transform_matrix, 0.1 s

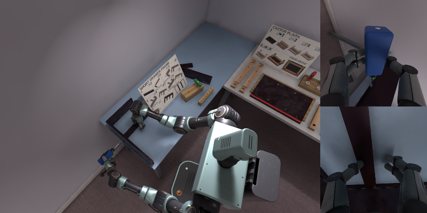R 604 -165 31, 5 15 -99, -95 32 0, 49, tips 0 -33 145, 12 34 147, -12 33 147. L 717 127 8, 70 -47 -53, 53 -16 83, 35, tips 0 28 146, 12 -24 145, -12 -24 145. Base. Camera 205 235 1253, 22 -44 -87, -93 -37 -4
right matrix: -0.316 -0.948 0.051 0.604 -0.935 0.320 0.155 -0.165 -0.163 0.001 -0.987 0.031; gripper: 0.049; thumb: 0.000 -0.033 0.145; index: 0.012 0.034 0.147; middle: -0.012 0.033 0.147
left matrix: 0.480 0.529 0.700 0.717 0.867 -0.160 -0.473 0.127 -0.138 0.834 -0.535 0.008; gripper: 0.035; thumb: 0.000 0.028 0.146; index: 0.012 -0.024 0.145; middle: -0.012 -0.024 0.145
base: 0.000 0.000 0.000

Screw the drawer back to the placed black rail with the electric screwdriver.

right matrix: -0.321 -0.946 -0.044 0.595 -0.934 0.308 0.183 -0.163 -0.159 0.100 -0.982 -0.001; gripper: 0.055; thumb: 0.000 -0.038 0.148; middle: -0.012 0.034 0.147
left matrix: 0.485 0.521 0.702 0.717 0.862 -0.149 -0.486 0.117 -0.149 0.840 -0.521 0.005; gripper: 0.020; thumb: 0.000 -0.014 0.124; index: 0.012 0.006 0.133; middle: -0.012 0.006 0.134
